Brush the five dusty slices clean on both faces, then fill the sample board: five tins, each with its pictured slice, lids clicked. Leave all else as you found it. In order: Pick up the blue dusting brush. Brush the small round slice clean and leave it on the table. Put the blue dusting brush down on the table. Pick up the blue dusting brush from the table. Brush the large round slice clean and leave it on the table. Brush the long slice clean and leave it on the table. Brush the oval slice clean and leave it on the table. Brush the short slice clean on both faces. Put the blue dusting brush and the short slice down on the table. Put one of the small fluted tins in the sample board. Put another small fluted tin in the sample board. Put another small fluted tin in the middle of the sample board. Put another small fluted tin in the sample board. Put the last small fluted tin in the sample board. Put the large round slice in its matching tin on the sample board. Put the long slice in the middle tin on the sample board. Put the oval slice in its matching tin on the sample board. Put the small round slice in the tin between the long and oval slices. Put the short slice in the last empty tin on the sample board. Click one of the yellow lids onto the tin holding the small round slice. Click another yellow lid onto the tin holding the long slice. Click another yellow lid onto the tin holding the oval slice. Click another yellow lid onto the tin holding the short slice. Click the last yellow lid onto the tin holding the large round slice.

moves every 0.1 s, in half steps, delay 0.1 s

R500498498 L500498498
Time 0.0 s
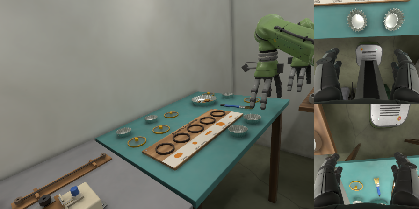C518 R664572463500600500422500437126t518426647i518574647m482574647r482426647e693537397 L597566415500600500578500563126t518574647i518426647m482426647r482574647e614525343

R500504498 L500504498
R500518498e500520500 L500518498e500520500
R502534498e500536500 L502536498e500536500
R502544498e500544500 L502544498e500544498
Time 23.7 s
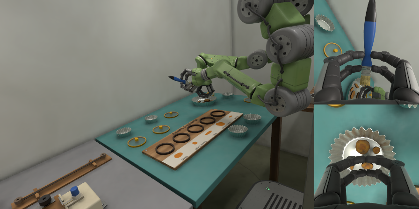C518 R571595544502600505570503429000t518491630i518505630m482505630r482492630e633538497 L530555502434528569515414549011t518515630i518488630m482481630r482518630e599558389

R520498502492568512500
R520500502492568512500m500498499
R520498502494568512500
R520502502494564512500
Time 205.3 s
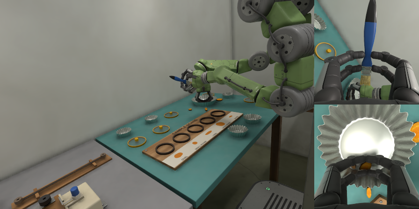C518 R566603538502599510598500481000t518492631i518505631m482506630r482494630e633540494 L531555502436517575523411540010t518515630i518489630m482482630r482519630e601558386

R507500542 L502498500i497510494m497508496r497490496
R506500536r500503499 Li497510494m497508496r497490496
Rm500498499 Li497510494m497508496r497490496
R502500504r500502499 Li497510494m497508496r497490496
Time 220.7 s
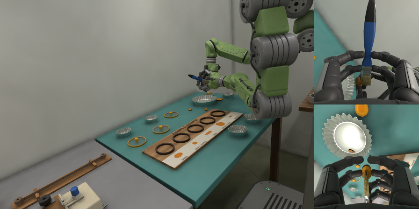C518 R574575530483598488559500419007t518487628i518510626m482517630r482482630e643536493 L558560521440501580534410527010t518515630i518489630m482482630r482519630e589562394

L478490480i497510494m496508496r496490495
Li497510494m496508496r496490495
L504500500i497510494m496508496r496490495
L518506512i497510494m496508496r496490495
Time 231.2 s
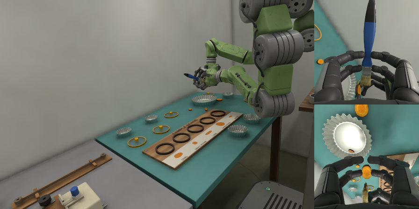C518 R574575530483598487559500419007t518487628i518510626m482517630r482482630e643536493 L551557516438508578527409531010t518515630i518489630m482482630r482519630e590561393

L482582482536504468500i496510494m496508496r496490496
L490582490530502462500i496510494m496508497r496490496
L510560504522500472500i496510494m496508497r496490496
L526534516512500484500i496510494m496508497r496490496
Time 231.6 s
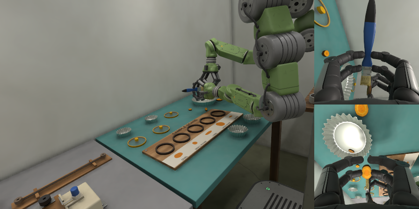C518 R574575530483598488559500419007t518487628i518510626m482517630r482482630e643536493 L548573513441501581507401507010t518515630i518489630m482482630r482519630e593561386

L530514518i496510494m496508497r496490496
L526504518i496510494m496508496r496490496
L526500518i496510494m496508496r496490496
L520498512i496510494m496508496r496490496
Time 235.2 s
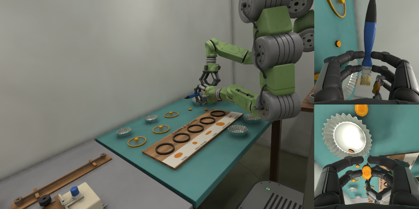C518 R574575530483598487559500419007t518487628i518510626m482517629r482482630e643536493 L551581515441515580492401513010t518515630i518489630m482482630r482519630e591562389

L502504498i496510494m496509496r496490495
L502500498498500500500i496510494m496508496r496490495
Li496510494m496508496r496490495
Li496510494m496509496r496490496
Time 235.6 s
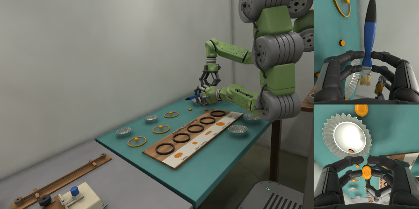C518 R574575530483598488559500419007t518487628i518510626m482517629r482482630e643536493 L551582515442518579491402515010t518515630i518489630m482482630r482519630e591562389

L488498490i496510494m496509496r496490496
L452498465i496510494m496509496r496490496
L425490443498496500500i496510494m496509496r496490495
L417474435490488504500i496510494m496509496r496490495
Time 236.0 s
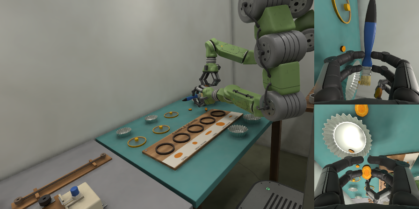C518 R574575530483598487559500419007t518487628i518510626m482517629r482482630e643536493 L545582510442518579490402516010t518515630i518489630m482482630r482519630e593561387

R490506488502492498500 L419456439484478508500i496510494m496509496r496490495e532496494
R458524465508470494500 L421448445478474510500i496510494m496509496r496490495
R431538445516452490500 L421446447476472512500i496510494m496509496r496490496
R417544435518444490500 L419444447476470512500i496510494m496509496r496490496
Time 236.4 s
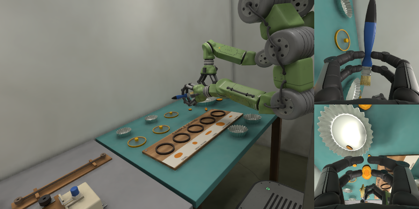C518 R569578525488599489570501428007t518487628i518510626m482517629r482482630e641536493 L528573498430524567493404526010t518515630i518489630m482482630r482519630e601559384

R417546431518442490500 L419446445476468510500i496510494m496509496r496490495
R417546431518442490500e434488479 L421444445474468510500i496510494m496508496r496490495e496504524
R423546433518444492500 L423442445474470512500i496510494m496508496r496490495
R431550441514450494500 L421442447476470512500i496510494m496509496r496490495
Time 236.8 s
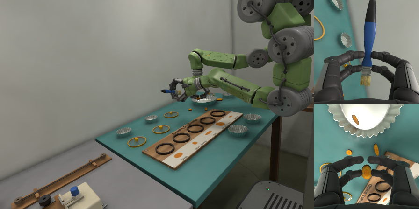C518 R552588512499600499593501463007t518487628i518510626m482517629r482482630e627535490 L510562486416528547493409541010t518515630i518489630m482482630r482519630e602559391

R449558455512462496500 L435454455480474508500i496510494m496509496r496490496
R472566476506480498500 L464472476488484504500i496510494m496509496r496490496
R494566492 Li496510494m496508496r496490495
R504548500 Li496510494m496508496r496490495
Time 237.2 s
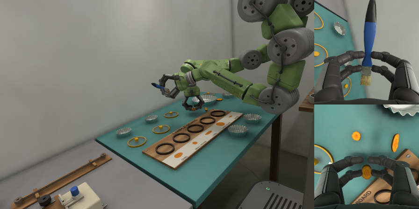C518 R542601505503600506599498484007t518487628i518510626m482517629r482482630e617535486 L498555478409529531490414551010t518515630i518489630m482482630r482519630e599560399

R504528500 L504498500500498502500i496510494m496508496r496490495
Li496510494m496509496r496490495
R502502498 Li496510494m496509496r496490495
Li496510494m496508496r496490495
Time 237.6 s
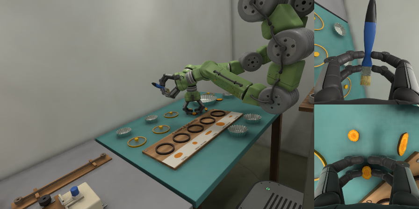C518 R542606505502600506599499484007t518487628i518510626m482517629r482482630e617537486 L499555478409528530490414551010t518515630i518489630m482482630r482519630e599560399

R502500500 Li496510494m496508496r496490496
Li496510494m496508496r496490496
Li497510494m496509496r496490495
L504498500i497510494m496508496r496490495
Li497510494m496508496r496490495
L504498500i497510494m496508496r496490495
Li497510494m496508496r496490496
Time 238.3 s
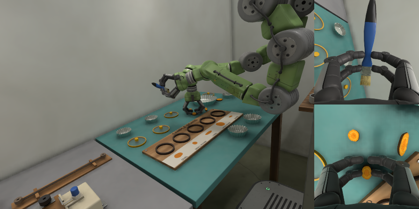C518 R542606505502600506599499484007t518487628i518510626m482517629r482482630e617538486 L499555478409528530490414551010t518515630i518489630m482482630r482519630e599560399

Li497510494m496508496r496490496
Li497510494m496508496r496490495
Rt500498500i500503501m500494497r500506497 Li497510494m496508496r496490495
Rt500493502i500509503m500501500r500500499 Li497510494m496508496r496490495
Rt500489503i500514504m500507501r500494501 Li497510494m496508496r496490495
Ri500513503m500508501r500493501 Li497510494m496508496r496490496
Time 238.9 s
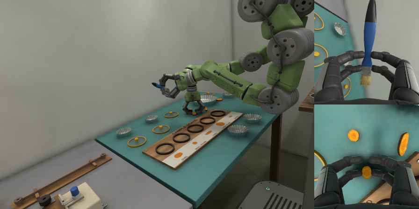C518 R542606505502600506599499484016t518483629i518514628m482518630r482482629e617538486 L499555478409528530490414551010t518515630i518489630m482482630r482519630e599560399

Rt500494501i500508502m500507501r500493501 Li497510494m496508496r496490496
Rm500503500r500496500 Li497510494m496508496r496490495
Rt500499500r500499500 Li497510494m496508496r496490495
Li497510494m496508496r496490495
Li497510494m496508496r496490495
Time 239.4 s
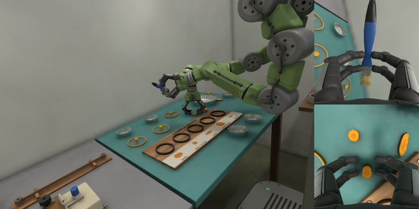C518 R542606505502600506599499484034t518475631i518524631m482525630r482475630e617538486 L499555478409528530490414551010t518515630i518489630m482482630r482519630e599560399

R502496500 Li497510494m496508496r496490495
R502474500 Li497510494m496508496r496490496
R504448500 Li497510494m496508496r496490496
R506430506500506500500 Li497510494m496508496r496490495
R510430516500514500500 Li497510494m496508496r496490495
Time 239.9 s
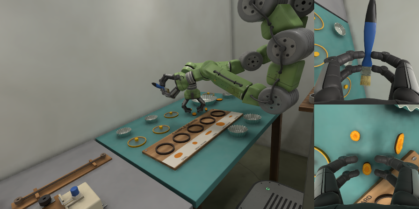C518 R543601505501600506599500484034t518475631i518524631m482525630r482475630e618536486 L499555478409528530490414551010t518515630i518489630m482482630r482519630e599560399

R518450534502534500500 Li497510494m496508496r496490495
R525478552502554498500 Li497510494m496508496r496490495
R529496564502564496500 Li497510494m496508496r496490495
R531500568502566496500 Li497510494m496508496r496490496
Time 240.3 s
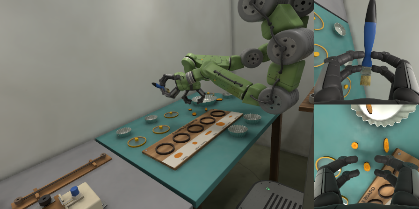C518 R546591511503600506592500462034t518475631i518524631m482525630r482475630e619534488 L499555478409528530490414551010t518515630i518489630m482482630r482519630e599560399

R533498566502566498500 Li497510494m496508497r496490496
R533498566502566498500 Li497510494m496508497r496490496
R533500566504566498500 Li497510494m496508496r496490495
R533500566504564498500 Li497510494m496509496r496490495
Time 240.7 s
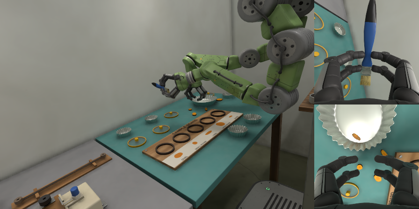C518 R552591525507600504564499423034t518475631i518524631m482525630r482475630e619534494 L499555478409528530490414551010t518515630i518489630m482482630r482519630e599560399

R533510566502548498500 L502498500i497510494m496509496r496490495
R531524564502526498500 Li497510494m496508496r496490496
R523524548500510500500 Li497510494m496508496r496490496
R514512524500504500500 Li497510494m496508496r496490496
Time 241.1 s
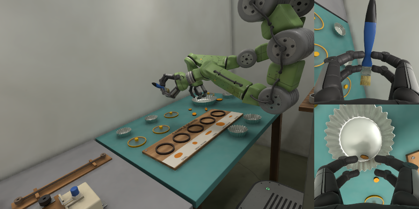C518 R559594539510599503534499406034t518475631i518524631m482525630r482475630e620535500 L499555478409528530490414551010t518515630i518489630m482482630r482519630e599560399

R506502508 Li497510494m496508496r496490495
Li497510494m496508496r496490495
R502498498 Li497510494m496508496r496490495
Li497510494m496508497r496490496
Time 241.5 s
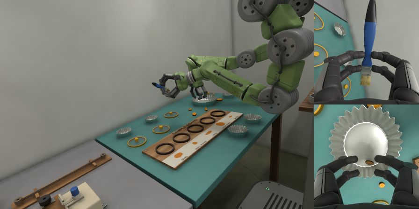C518 R560595543510599503532499405034t518475631i518524631m482525630r482475630e620535502 L499555478409528530490414551010t518515630i518489630m482482630r482519630e599560399

Li497510494m496508497r496490496
Li497510494m496508496r496490495
Rt500505500i500496500m500496500r500504500 Li497510494m496509496r496490495
Rt500506500i500495500m500495500r500505500 Li497510494m496509496r496490496
Ri500495500 Li497510494m496508496r496490496
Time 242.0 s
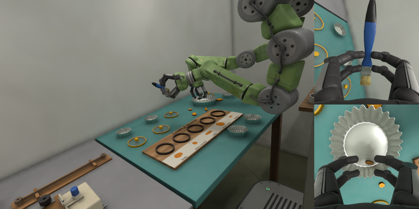C518 R560595543510599503533499405030t518477631i518523631m482524630r482477630e620535502 L499555478409528530490414551010t518515630i518489630m482482630r482519630e599560399

Rt500503500i500495500m500495500r500505500 Li497510494m496508496r496490496
Ri500495500m500495500r500505500 Li497510494m496508496r496490495
Rt500502500i500495500m500495500 Li497510494m496508496r496490495
Rt500503500i500495500m500495500r500505500 Li497510494m496508496r496490495
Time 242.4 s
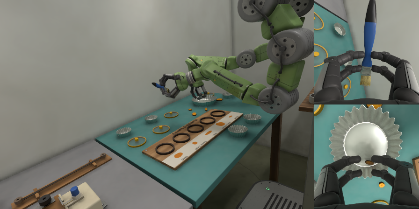C518 R560595543510599503533499405019t518481631i518517631m482518630r482482630e620535502 L499555478409528530490414551010t518515630i518489630m482482630r482519630e599560399

Rt500503500i500495500m500495500r500505500 Li497510494m496508497r496490496
Rt500504500i500495500m500495500 Li497510494m496508497r496490496
Rt500504500i500495500m500495500r500505500 Li497510494m496508497r496490496
Rt500504500i500495500m500495500r500505500 Li497510494m496509496r496490495
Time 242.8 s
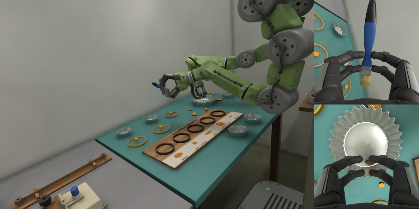C518 R560595543510599503533499405010t518485631i518511631m482512630r482487630e620535502 L499555478409528530490414551010t518515630i518489630m482482630r482519630e599560399

Rt500504500i500495500m500495500r500505500 Li497510494m496509496r496490495
Rt500504500i500495500m500495500r500505500 Li497510494m496509496r496490496
Rt500504500m500495500r500505500 Li497510494m496508496r496490496
R502508500t500505500m500497500 Li497510494m496508496r496490496
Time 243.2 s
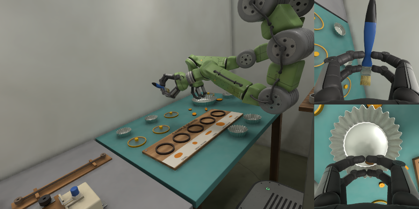C518 R560595543510599503533499405000t518490631i518506631m482507631r482493631e620535502 L499555478409528530490414551010t518515630i518489630m482482630r482519630e599560399

R502530502502500502500t500505500 Li497510494m496508496r496490495
R500544502t500502498i500496498m500496498r500504498 Li497510494m496508496r496490495
R502538500t500502498i500495497m500494497r500505497 Li497510494m496508496r496490495
R500520500 Li497510494m496508496r496490496
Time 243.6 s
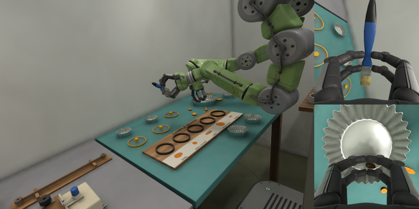C518 R560602543510599503533500405000t518493631i518506631m482506632r482494631e621538502 L499555478409528530490414551010t518515630i518489630m482482630r482519630e599560399

R502508500 Li497510494m496508496r496490496
R510502500 Li497510494m496508497r496490496
R528500502 Li497510494m496508496r496490495
R544500507m500496498 Li497510494m496508496r496490495
